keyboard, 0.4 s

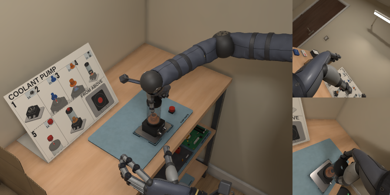R 34 852 892, 0 100 0, 29 0 96, 48, tips 11 11 124, 25 74 126, 7 75 126, -11 43 56, -22 42 51. L 3 633 479, -41 -11 91, 89 19 42, 96, tips 15 12 123, 21 -106 124, 4 -106 125, -13 -107 122, -28 -104 102. Camera 1860, 0 68 74, 100 0 0

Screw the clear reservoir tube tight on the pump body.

R> d1 r1 s1 q7 z2 thumb -15 -25 3 index 3 13 2 middle 1 15 4
